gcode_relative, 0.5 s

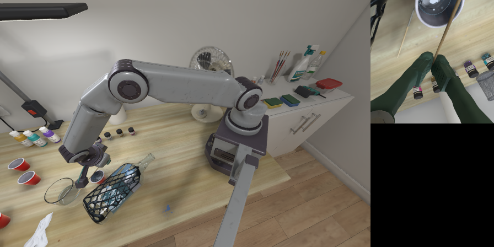R 452 320 77, 38 -22 -90, 92 19 34, 0. Camera 38 388 548, 32 -62 -71, -89 -46 0

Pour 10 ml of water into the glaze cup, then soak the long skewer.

G91 G1 X0.6 Y0.3 Z-4.6 A0.0 B0.0 C-0.2 S0.0
